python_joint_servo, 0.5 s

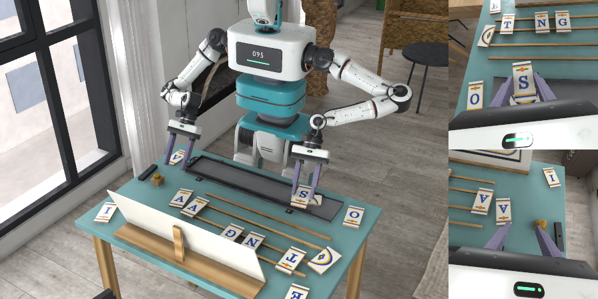R joints 33 33 -47 117 21 -91 53, 518 -163 86, 56 0 -83, 0 -100 0, 70. L joints 26 77 -53 133 30 -66 73, 430 339 74, 56 9 -83, 16 -99 0, 54. Torso joints 398. Base. Camera 1787 922 1168, -71 -47 -52, -54 84 -4
right.servo_j([0.583, 0.576, -0.824, 2.040, 0.368, -1.581, 0.924])
right.gripper.move(0.070)
left.servo_j([0.454, 1.349, -0.923, 2.314, 0.523, -1.152, 1.271])
left.gripper.move(0.054)
torso.move(0.398)
base.move(0.000, 0.000, 0.000)

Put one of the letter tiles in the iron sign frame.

left.servo_j([0.583, 1.144, -0.939, 1.967, 0.586, -0.957, 0.926])
left.gripper.move(0.045)
